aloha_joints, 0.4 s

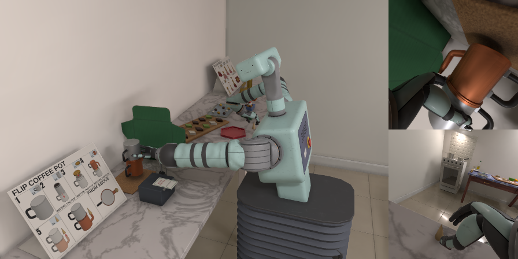R joints 56 97 -73 86 -144 126 -27, 327 -654 53, -2 -52 -85, -100 4 0, 35, tips 13 15 104, 17 62 105, 3 63 105. L joints 93 27 -102 78 14 -96 56, 704 69 133, 75 63 18, -64 76 2, 70, tips 13 0 106, 18 -83 106, 4 -82 106. Torso joints 172. Base. Camera -120 1182 832, 38 -83 -40, -91 -40 -3
[1.629, 0.475, -1.784, 1.359, 0.239, -1.679, 0.975, 0.87, 0.013, 0.000, 0.106, 0.018, -0.083, 0.106, 0.004, -0.082, 0.106, 0.976, 1.697, -1.270, 1.500, -2.520, 2.197, -0.465, 0.43, 0.013, 0.015, 0.104, 0.017, 0.062, 0.105, 0.003, 0.063, 0.105, 0.172, 0.000, 0.000, 0.000]

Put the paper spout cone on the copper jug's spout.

[1.630, 0.476, -1.783, 1.363, 0.240, -1.681, 0.975, 0.68, 0.013, -0.043, 0.100, 0.017, -0.060, 0.108, 0.003, -0.066, 0.105, 0.919, 1.635, -1.265, 1.397, -2.491, 2.099, -0.443, 0.35, 0.013, 0.019, 0.104, 0.017, 0.058, 0.105, 0.003, 0.059, 0.105, 0.173, 0.000, 0.000, 0.000]
